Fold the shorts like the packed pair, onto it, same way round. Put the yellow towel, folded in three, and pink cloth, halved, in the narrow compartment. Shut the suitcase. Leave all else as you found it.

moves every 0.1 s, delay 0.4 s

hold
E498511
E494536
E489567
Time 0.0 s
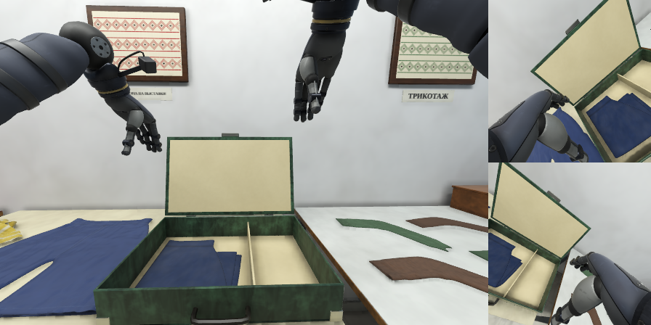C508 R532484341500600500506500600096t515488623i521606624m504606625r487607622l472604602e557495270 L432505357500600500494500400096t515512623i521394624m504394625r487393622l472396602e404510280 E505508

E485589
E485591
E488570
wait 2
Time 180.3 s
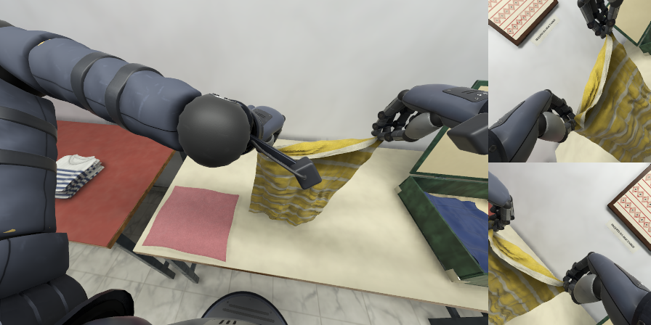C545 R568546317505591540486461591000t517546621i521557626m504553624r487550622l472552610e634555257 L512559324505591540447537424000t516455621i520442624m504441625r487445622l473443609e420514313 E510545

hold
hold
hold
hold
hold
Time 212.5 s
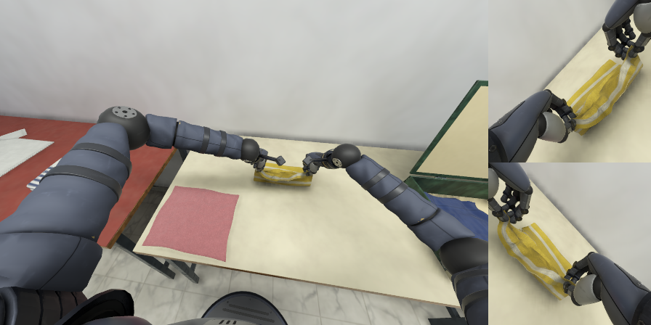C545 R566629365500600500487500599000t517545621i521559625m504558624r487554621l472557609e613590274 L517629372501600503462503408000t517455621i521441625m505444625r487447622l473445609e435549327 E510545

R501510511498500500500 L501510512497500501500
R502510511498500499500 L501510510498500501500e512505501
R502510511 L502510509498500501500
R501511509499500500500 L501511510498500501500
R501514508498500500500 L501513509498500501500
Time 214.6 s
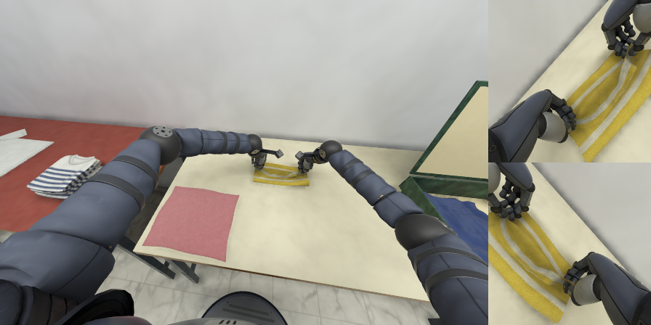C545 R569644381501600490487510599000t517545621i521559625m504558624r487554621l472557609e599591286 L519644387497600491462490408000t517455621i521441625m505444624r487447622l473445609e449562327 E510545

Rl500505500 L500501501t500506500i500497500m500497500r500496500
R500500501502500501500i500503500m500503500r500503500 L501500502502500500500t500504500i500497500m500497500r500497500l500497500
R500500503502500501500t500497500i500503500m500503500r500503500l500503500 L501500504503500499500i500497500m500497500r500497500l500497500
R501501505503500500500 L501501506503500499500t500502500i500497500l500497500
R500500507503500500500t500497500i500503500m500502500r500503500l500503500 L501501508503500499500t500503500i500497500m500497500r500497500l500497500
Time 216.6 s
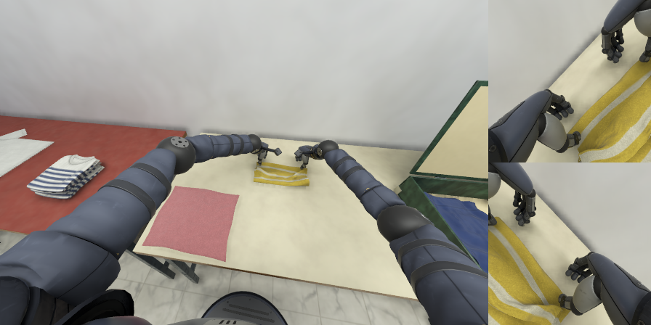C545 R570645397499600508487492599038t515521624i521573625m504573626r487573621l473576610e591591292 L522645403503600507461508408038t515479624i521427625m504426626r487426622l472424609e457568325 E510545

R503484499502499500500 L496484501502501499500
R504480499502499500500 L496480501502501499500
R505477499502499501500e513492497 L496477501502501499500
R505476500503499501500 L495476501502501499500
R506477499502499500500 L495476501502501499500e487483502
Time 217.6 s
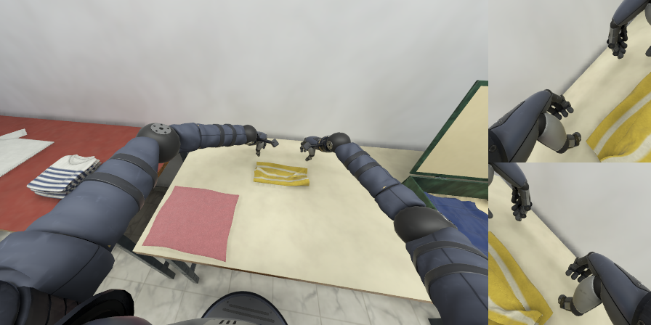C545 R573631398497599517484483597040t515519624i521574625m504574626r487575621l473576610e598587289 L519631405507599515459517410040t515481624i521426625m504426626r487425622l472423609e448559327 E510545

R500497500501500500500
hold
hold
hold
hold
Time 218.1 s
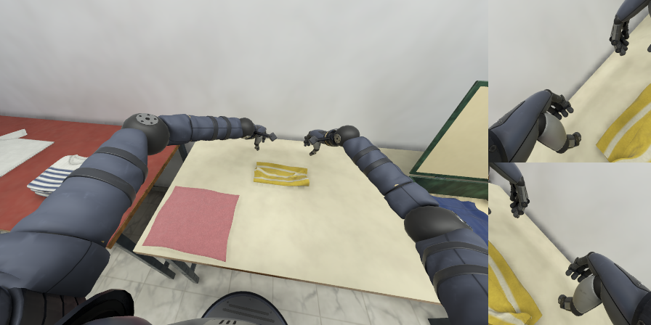C545 R575623398497598520483480596040t515519624i521574625m504574626r487575621l473576610e601585288 L518622406509598519458521412040t515481624i521425625m504426626r487425622l472423609e444554328 E510545

R499501500
L500500500
R499500500
hold
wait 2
R499502496499501501500t500503500i500498500m500499500r501499500l500499500 L500503496499499499500t500497500i500502500m500501500r500501500l500502500
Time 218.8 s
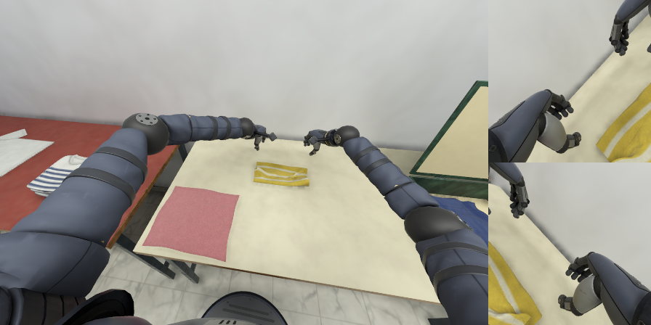C545 R575623398496598521483479596040t515519624i521574625m504574626r487575621l473576610e602586288 L518622406509598519458521412040t515481624i521425625m504426626r487425622l472423609e444554327 E510545

R497505493499503502500t501508499i500496499m500497499r501497500l500497500 L500506492498497498500t501492499i500504499m500503499r500503500l500504500
R496508490498504503500t500503500i500499500m500499500r500497500 L500508489498496498500t500497500i500502500m500502500
R496509488498504503500t500507499i500496500m500497500r500496500l500497500 L501508487498496498500t500493499i500504500m500503500r500504500l500503500
R496510487499505502500t500499500i500501500m501500500r500498500 L502509485498496498500t500501500i500499500m501500500
R494511487499505502500t500505499i500497499m500498499r500497500l500497500 L502510484498495498500t500494499i500503499m500502499r500503500l500503500
R494511486498504503500t500499501i500498500m500497500 L501511483498496498500t500501501i500503500m500503500e496504500
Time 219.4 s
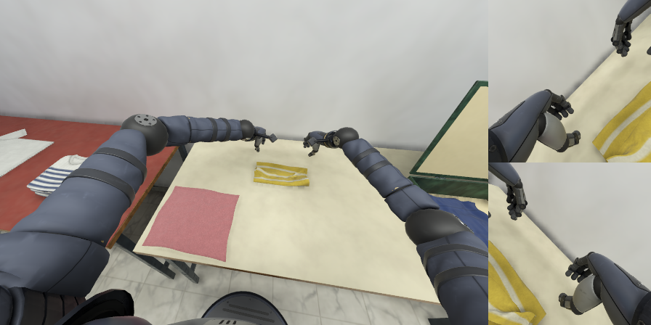C545 R574624396495598520486480597033t515524624i521571625m504572625r488573621l473575610e602587287 L518624404510598517461520410033t516476624i521428625m504428625r487427622l472426609e443554327 E510545

R494512485498504503500t500502500i500498500m500499500r500497500l500497500 L501512482498496498500t500498500i500502500m500501500r500503500l501503500e497503500
R494512485498504502500t500499501i500500501m500498501 L501512482498496498500t500501501i500500501m500502501
R494512486498504502500t500501500m500499500r500497500l500497500 L502513482497496498500t500498500i500500501m500501500r500503500l500503500
R494512487499504503500t500507499i500497500m500498500 L502512484497496498500t500492498i500504499m500502499
R494512487499504503500t500504500i500495500m500495500r500497500l500496500 L501512485498496498500t500497500i500506500m500505500r500503500l500503500
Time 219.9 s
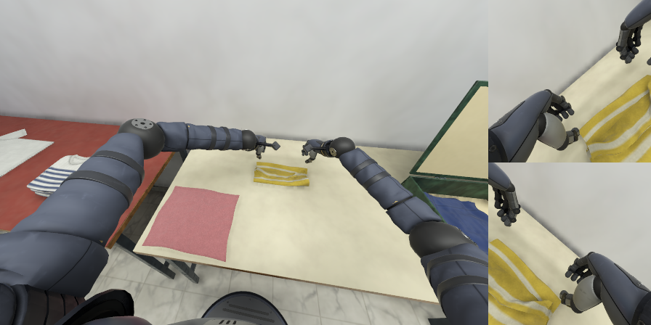C545 R571630389492598517495482598028t515527624i521569625m504570625r488569621l473571610e604591282 L519630395513598515469518407027t515473624i521432625m504431625r487431622l472429609e440557327 E510545

R496512489498504502500i500495500m500495500 L501512487498496498500t500498500i500503500m500501500
R496512491498504502500t500501501i500495500m500495500r500497500l500497500 L501511489498496498500t500502501m500502500r500503500l500503500
R496511493498504503500t500502500i500498500m500499500 L501511491498496498500i500501500
R497511494498504503500t501509498i500495499m500498499 L501510494498496498500t500493498i500505498m500503499
R499509497t500503499i500498499 L501510496498497499500t500501500i500501500m500499500
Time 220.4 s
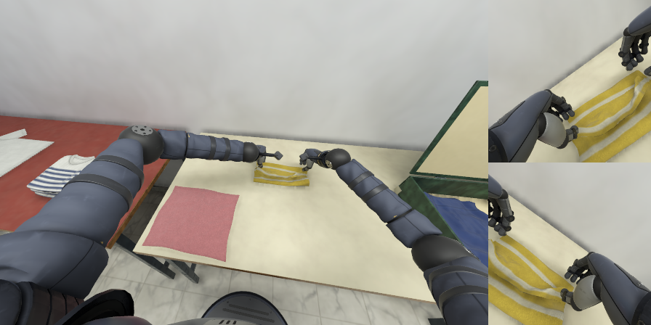C545 R568636382489598516503484599021t515531624i521566625m504567625r488565621l473567610e606597277 L520636387515598512476515404019t515468623i521435625m504433625r487435622l472433609e438561327 E510545

R499510498500501500500t500507498i500495499m500497499 L501510498t500494499i500503499m500501500
R499510498500501500500t499498500i500501500m500501500 L500510498500499500500t501489497i500506499m500503500
R499510499500501500500t500503499i500498500m500499500 L500510498t502483494i499509497m500505498e504504500
R499509499500501500500t499494502i500503501m500500501e499501500 L500509499500499500500t500505501i500497501m500499500
R499509499500501500500 L500508499500499500500t499503502i500498501m500500501r500504500l500504500
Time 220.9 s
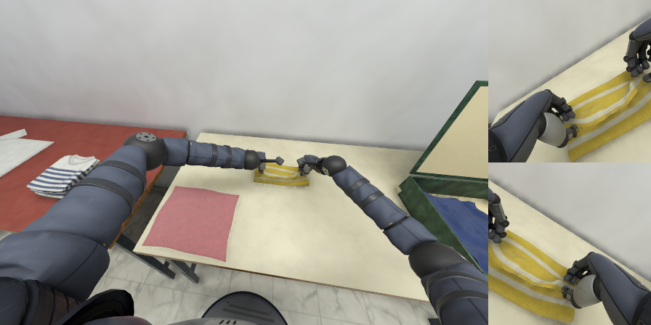C545 R566642378486598513510488599010t516536623i521560625m504562624r488562621l473564610e605600274 L521642382518598509484512402015t515467623i521438625m504435625r487438622l472436609e439566326 E510545

R500507499500501500500 L500507499500499500500t499511504i500495502r500501500l501500500
R499505499500501500500 L501506499500499500500t500501501i500500501m500500501r500503500l500503500
R499502500 Lt501494498i500504499m500502499r500503500l500504500
Lr500504500
R500501500 Lt500497499i500503499m500501500
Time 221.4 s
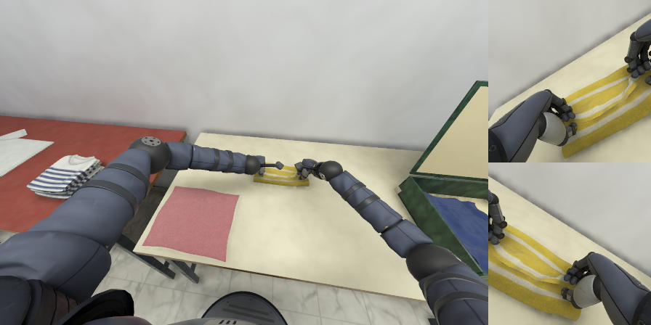C545 R566648378486598514512488599013t515533624i521561625m504561625r488562621l473564610e604602274 L521648381518598509486512402008t516462623i521441625m504438625r487440622l472438609e440569326 E510545

Rt501500500 Lt499502501i500499500
Lt499504502i500498501m500499501
Lt499504502i500498501
Lt500503501
Lm500501500r500501500l500501500
R500500500t500499500
Rt501497500i500502500m500503500r500502500l500502500 Lt500501500
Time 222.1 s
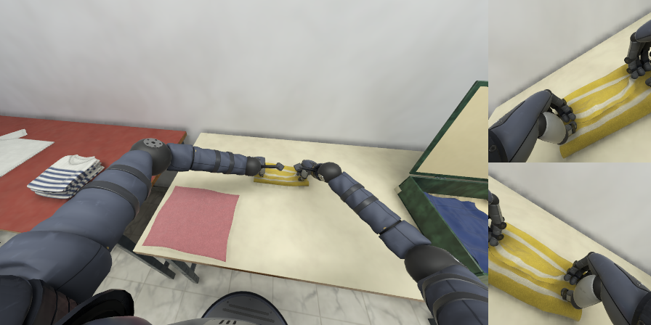C545 R566649378486598514513488598014t515533624i521561625m504561625r488562621l473564610e603603273 L521648381518598510487512402005t515461623i521442625m504439625r487444622l472442609e441570326 E510545

Rt501496500 L500501501t500503500i500498500m500499500r500497500l500497500
R500500501499501500500t500494500i500504500m500505500r500504500l500503500 L500501502t500507501i500494501m500496501r500491500l500493500
Rt500494500m500503500 L500501502499499501500t500508501m500495501r500491500l500493500
R500501501499500500500t500493500i500504500m500504500r500504500l500504500 L500501502t500509501i500493500m500493501r500491500l500492500
R500501501t500495500m500502500 L500501503t500508501m500494501l500493500
R500500501499500500500t500493500i500505500m500503500r500504500l500504500 Lt499509500i500495500m500493501r500495500l500493500
R500501501498500500500i500505500 L501501502t499509500i500497500
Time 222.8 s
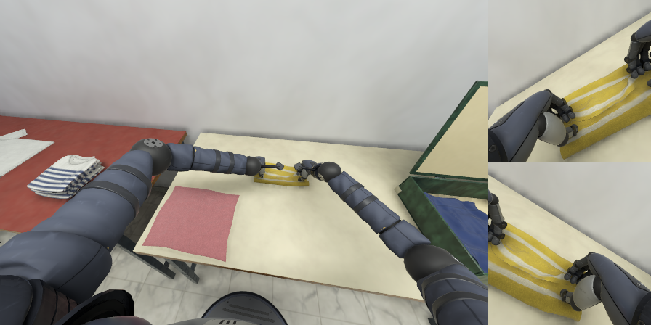C545 R566649378486598513513489598019t516530624i521564625m504564625r488564621l473566610e603603274 L521649382518598510486512402011t515465624i521439625m504439624r487441622l472440609e441570326 E510545

R500501501t500492500i500508500m500504500r500504500l500504500 L501501502499500501500t499511500i500497500m499493500r500496500l500496500
R501501501499500499500t500494501i500507501 L500501502i500498500
R501501502t500493501i500509501m500504500r500503500l500504500 L500501502t500510500i500496500m499494500r500496500l500497500
R501501502499500500500 L501501502i500497500m500496500
R500501501t499494500i500507500m500504500r500504500l500504500 L501502502499500500500t500509500i500496500m500496500r500496500l501496500
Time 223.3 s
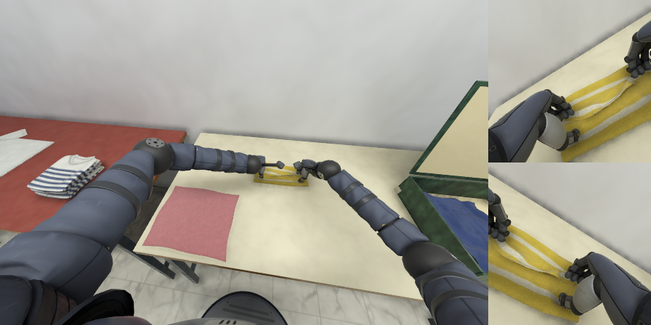C545 R566649378486598511513491599032t515522624i521568625m504569625r488570621l473572610e603602275 L521648383516598509487511401030t515475624i521431625m504430626r487431622l472428609e442570326 E510545

R500501500499500500500i500501500 Lm501500500
R500501501499500500500t498494500i500500499m500504500r500504500l500504500 L500501502t500508501i500497500m501500500r500496500l500496500
R500501501499500500500i500499500
L501502502500500501500t499505501
Lt499502500i500499500
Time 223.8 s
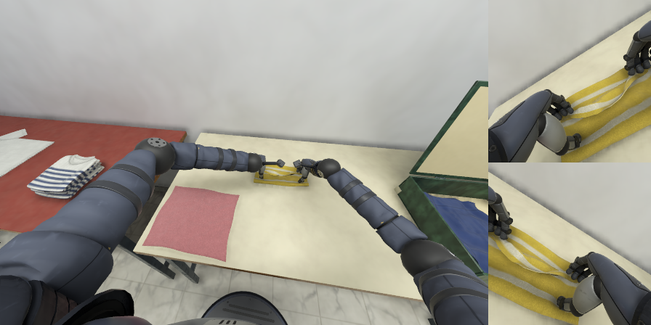C545 R566649379487599510513492599045t516516624i521578626m504574625r488574621l473577610e602601276 L521649384516598508487510401043t515483624i521427625m503423625r487426622l472424609e444569326 E510545

Rt500499500r500499500 Lt500497500i500502500m500501500r500506500l500506500
Rt500506500i500497500m500499500r500495500l500494500 Lt501490499i500505499m500502499
Rt501511499i500495499m500498500 Lt501484498i500508499m500504499
R500501501t501513499i500494499m500497500r500496500 Lt501484498i500507499r500503500l500503500
Rm500497500r500496500l500497500 Lt500491499m500503500r500503500l500503500
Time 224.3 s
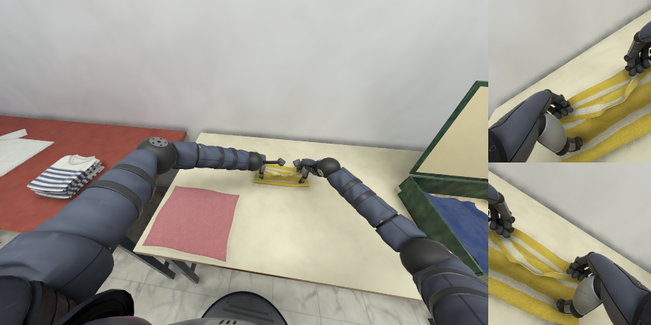C545 R566649379487599508513493599051t515512624i521578626m504577625r488578621l473580610e602601277 L522648385515599507487509401050t515488624i521423625m504423625r487423622l472421609e445569326 E510545

Rt500503500m500497500r500496500l500496500 Lt500499500m500503500r500505500l500504500
Ri500498500m500497500r500496500l500496500 Lt499502501r500505500l500504500
Rm500497500r500496500l500496500 Lt499503501m500502501l500504500
Rt499499500 Li500500501r500502500
Rm500498500 Lt500503501r500502500
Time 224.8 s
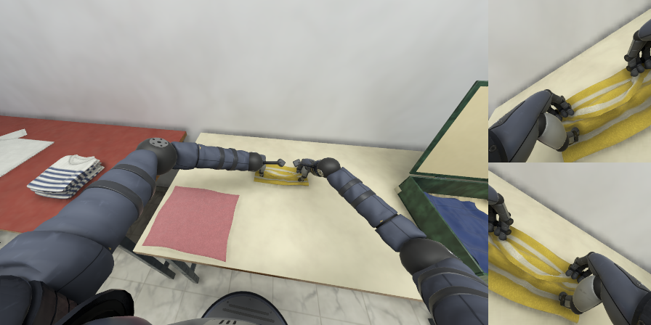C545 R566649379487599508513493599034t516525624i521573625m504574625r488572621l473574610e602601277 L521649385515599507487509401027t516472623i521432624m504428624r487430622l472429609e444569326 E510545

Rr500499500l500499500 Li500501501m500502500r500502500l501502500
Rt500499500 Lr500502500
R500501500499500500500t500498500m500500501 Lm500501500r500501500l500501500
R500501501t500495501i500504501m500504501r500505501l500505500 L500501501499500500500t499506501i500495500m499496500r500494500l499494500
Rt500492501i500507501m500507501r500511501l500511500 L500501502t499507501i500492500m499494500r500489500l500489500
R500501502499500499500t500489500i500510500m500511500r500513500l500513499 L500501502499500500500t499513501i500487500m500488500r500484500l500487500
R501501503t500493500i500505500m500507500 L500501502t499508500i500494500m500495500r500492500
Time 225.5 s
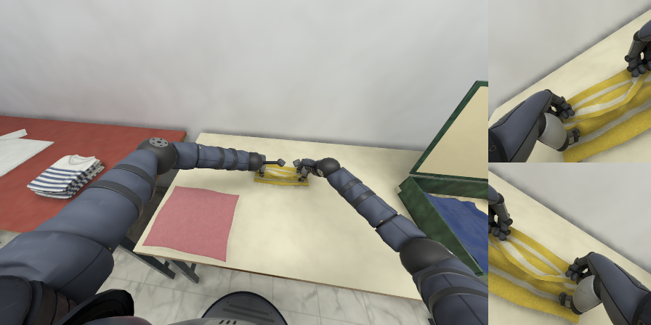C545 R566649379487599508513493599032t515524624i521571625m504571625r488567621l473569610e602601277 L522649385515599507487509401027t516474624i521433626m504431625r487436622l473434609e445569326 E510545

R501501503499501500500t500490500i500507500m500511500r500509499l500509500 L500502503499500500500t499514500i500491500m500491500r500490500l500490500
Ri500504500m500508500r500505500l500505500 L500502503t500509500i500497500m500497500r500496500l500495500
R501501502t499490500i500506500m500511500r500506500l501502500 L500502502499500501500t499514499i500493499m500493500r500492500l500493499
R501501502t499491500i500504500m500509500r500505500l500503499 L501502501m500496500r500496500
R501501502499500500500t499491499i500504500m500508500r500505500l500503500 L501502502t499514499i500494500m500494500r500494500l501497500
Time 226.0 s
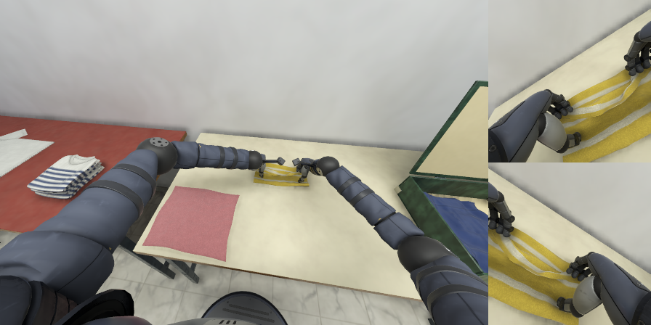C545 R566649380488599507513495599050t515514624i521580625m504579625r488579622l473581609e601601278 L521648386515599506487508401045t515482624i521422626m504422625r487422622l472421610e445569326 E510545

Rt499490499i500505500m500508500r500505500l500504499 L500502502499500500500t500513499i500494500m500492500r500494500l501497500
R500501502 L500501502m500492500l501497500
R500500502t500493499i500505500m500501500r500505500l500505498 L500501502500499501500t500510499i500495500m500490500r500495500l500494498
R500500502499500499500m500498500r500503500 L500501503500499501500t500505500m500492500
R501500502t500495499i500504500m500499500r500504500l499507497 L500501503499500500500t500499501i500496500m500491500r500496500l499494498
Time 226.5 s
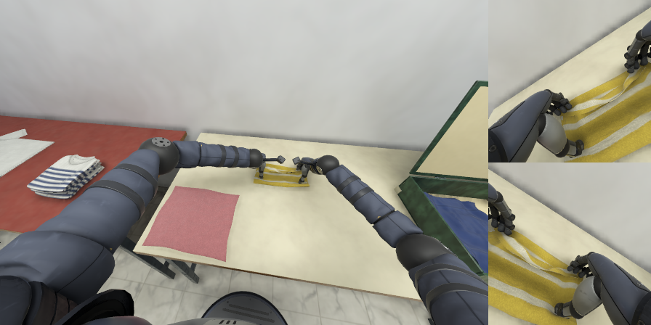C545 R567649381487599506514496599071t515504625i521587625m504592625r487588622l473589609e600600279 L521649387514599504487506401066t515495624i521414625m504415625r487413622l472412609e446569326 E510545

R501500502t500498500l499504498 L500500503499500500500t500496501m500493500
R500500502500501500500t500500501i500504500m500503500r500504500l499505498 L500500503t500498501i500496500m500492500r500496500l500496498
R500500502t500502501r500503500 L500501502499500500500t500499501
R501500502t500500501i500504500m500504500r500505500l499506497 L500501502t500502501i500496501m500493500r500495500l500495498
R501500502499500500500t500500501m500503500r500503500 L500501503499499500500t500502500i500498500
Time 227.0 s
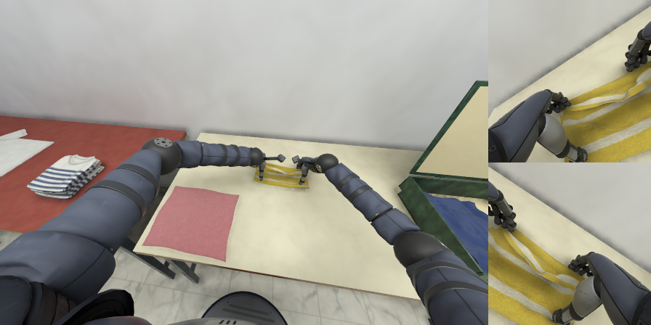C545 R567649381488599504514497599086t515494623i521594626m504595625r487594622l473594607e599600280 L521649388513599503488504401087t515507623i521406625m504404625r487406622l472405607e447569326 E510545

Li500499500
L500501501499500501500i500499500r500501500l499500500
Lt500493502i499500500m499502501r500503500l500502501
Lt501485503i500503501m499506501
Lt501481503i500507502m500507501r500502500
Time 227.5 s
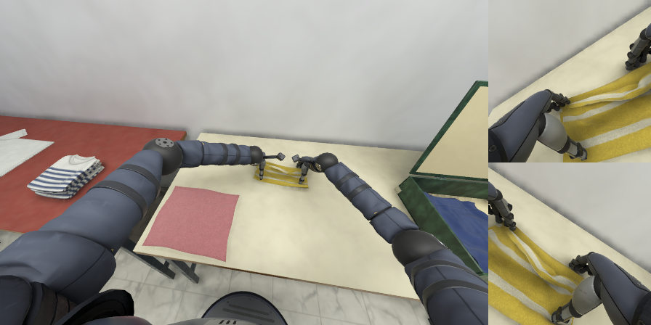C545 R567649382488599504515498599091t515493624i521599626m504599625r487600622l472598606e598599281 L521649390513599502488503401093t515506625i521399626m505397625r487400622l473401605e449570326 E510545

Lt500484501i500507501
Lt500489500m500504500
Rt500500499 Lt500494500
Lm500503500r500502500l500501501
Rt499500499 Lt499504499i500495498m500501500
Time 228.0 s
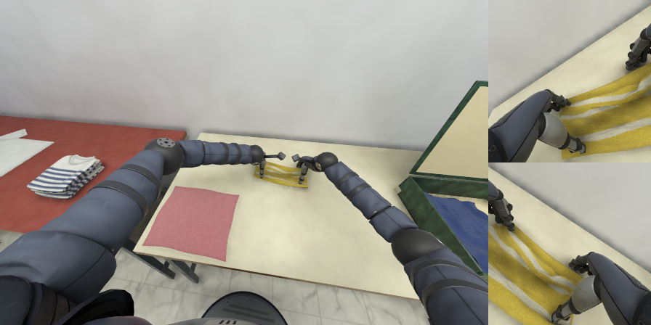C545 R567649383488599504515498599092t515493625i521600626m504600625r487600622l473597606e598599281 L521649390512599501488503401078t516495627i521405627m504398626r487402622l472402605e449569326 E510545

Lt499508499i500493498
Lt499511499i500491498m500499500
Rt500500501 Lt499509499r500501500l499500500
Lt500507499i501492498
Lt500506499i501493498l500499500
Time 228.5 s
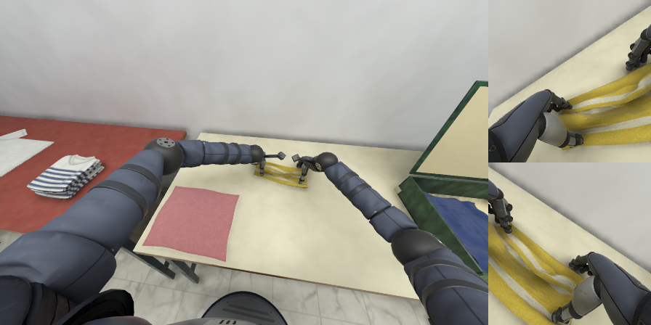C545 R567649382488599504515498599092t515493624i521600626m504600625r487600622l473597606e598599281 L521649390512599501489502401064t516486627i520413629m505402625r487404622l472403606e449569326 E510545

Lm499499500
Lt500503499i500494498
Lt500502499i500494498
Lt500502499m500499500
Rt500500499 Lt500502500i500495498
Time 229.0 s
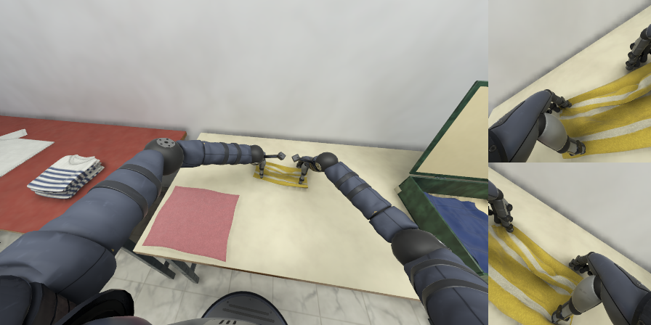C545 R567649382488599504515498599092t515493625i521600626m504600625r487600622l473597606e598599281 L521649390512599501489503401079t515499626i521408628m505401625r487404622l472406607e449569326 E510545

Lt500501500r500501500
Li500496498
R500498501 L500499500i500496498
R500495501 L500495500
R500491500t500500501 L499492500
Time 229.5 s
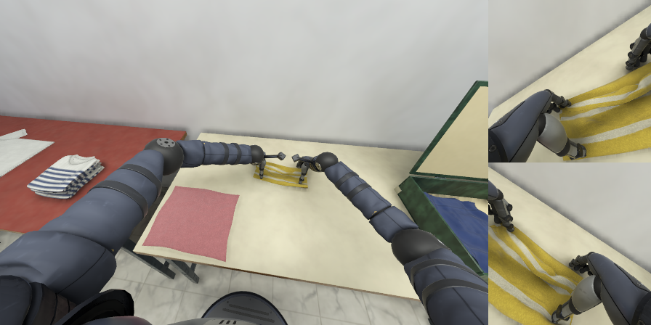C545 R567649382488599504515498599092t515493625i521600626m504600625r487600622l473597606e598599281 L521649390512599501488503401085t515503624i521406627m504401625r487405622l472404607e449570326 E510545

R500489499 L499490500e498491502
R500488500 L500488500t500504500i501491498r500494500l500496498
R500488500t500502500i500498500m500498500r500498500l499501499 L501487500t500501500i501493498m500502500r500496500l500497499
R501486500501498499500t500503500m500499500 L499486500501503500500i500496498
R503484499502495498500t500500499m500498500r500499500l499500500 L498484501502506501500t500497500m500504500r500502500l500502501
